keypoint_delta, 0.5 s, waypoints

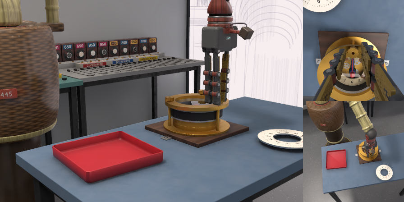R 173 219 978, 0 100 0, -71 0 -70, 32. Camera 334, 0 23 97, 100 1 0

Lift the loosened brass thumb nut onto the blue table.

R500500499510500442490500559
